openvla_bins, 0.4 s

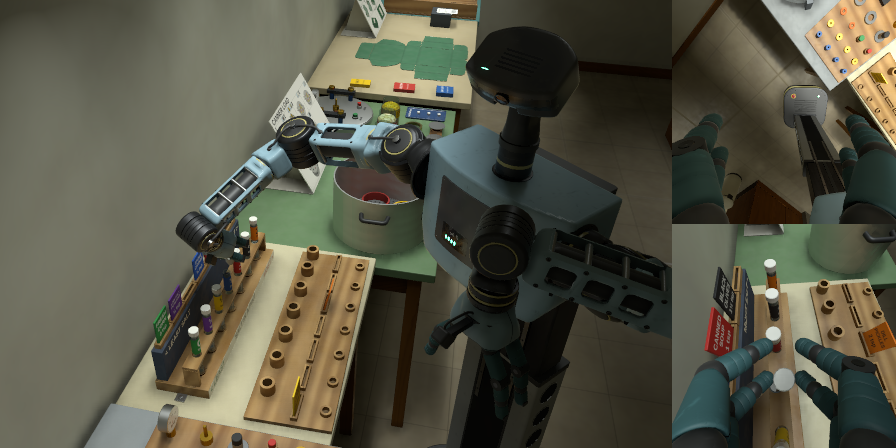R -257 64 1557, 17 21 96, 96 18 -21, 20, tips 19 -18 131, 19 18 131, -19 18 131, -19 -18 131. L 188 199 860, -2 81 59, -59 -48 64, 112, tips 19 66 131, 19 -66 131, -19 -66 131, -19 66 131. Base. Camera 1189, 2 -81 -59

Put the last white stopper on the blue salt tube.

125 137 134 128 128 128 45 128 128 128 128 128 128 128 128 128 128 128 128 128 128 128 128 128 128 255 128 128 128 128 128 128 128 128 128 128 128 128 128 128 128
